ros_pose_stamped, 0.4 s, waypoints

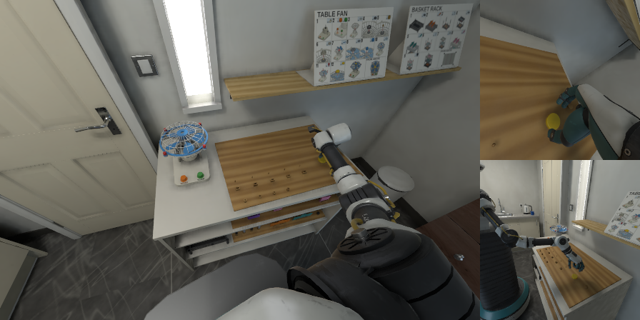R 439 -693 83, 0 0 -100, 57 -82 0, 54, tips 15 12 124, 23 81 125, 6 81 125, -10 40 66, -21 39 59. Base. Head -26 47. Camera 69 -44 705, 60 -29 -74, -44 -90 0
pose: {position: {x: 0.4390, y: -0.6927, z: 0.0831}, orientation: {x: -0.954, y: -0.299, z: -0.001, w: 0.000}}
gripper: {position: 0.0535}
thumb: {thumb_x: 0.0151, thumb_y: 0.0125, thumb_z: 0.1243}
index: {index_x: 0.0233, index_y: 0.0810, index_z: 0.1251}
middle: {middle_x: 0.0059, middle_y: 0.0809, middle_z: 0.1254}
ring: {ring_x: -0.0099, ring_y: 0.0402, ring_z: 0.0661}
little: {little_x: -0.0211, little_y: 0.0391, little_z: 0.0593}
base: {forward: 0.0000, left: 0.0000, turn_left: 0.000}
head: {pan: -0.455, tilt: 0.822}

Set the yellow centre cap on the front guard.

pose: {position: {x: 0.4394, y: -0.6926, z: 0.0833}, orientation: {x: -0.954, y: -0.299, z: 0.000, w: 0.000}}
gripper: {position: 0.0531}
thumb: {thumb_x: 0.0152, thumb_y: 0.0131, thumb_z: 0.1241}
index: {index_x: 0.0233, index_y: 0.0811, index_z: 0.1251}
middle: {middle_x: 0.0059, middle_y: 0.0805, middle_z: 0.1253}
ring: {ring_x: -0.0100, ring_y: 0.0402, ring_z: 0.0660}
little: {little_x: -0.0208, little_y: 0.0392, little_z: 0.0595}
base: {forward: -0.0079, left: -0.0145, turn_left: -0.020}
